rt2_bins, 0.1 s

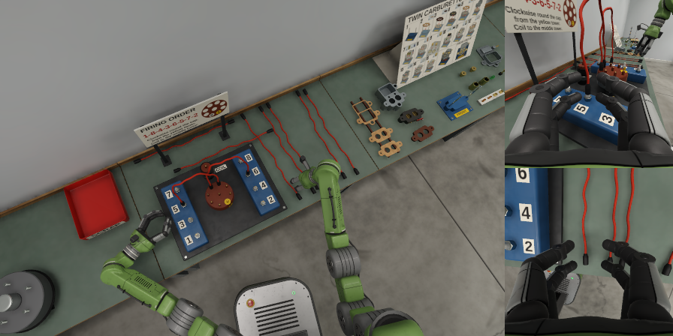R 624 -181 123, 22 14 -97, 36 -93 -5, 40, tips 19 -28 147, 18 28 146, -18 28 146, -18 -28 147. L 576 393 167, 64 -77 -8, -77 -64 0, 22, tips 18 19 146, 18 -19 146, -18 -19 147, -18 19 147. Base. Camera 314 133 1354, 31 -9 -95, -21 -98 3

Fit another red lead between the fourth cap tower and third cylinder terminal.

0 129 117 122 123 138 124 173 128 128 128 128 128 128 128 128 128 128 128 128 128 128 128 128 128 128 211 128 128 128 128 128 128 128 128 128 128 128 128 128 128 128
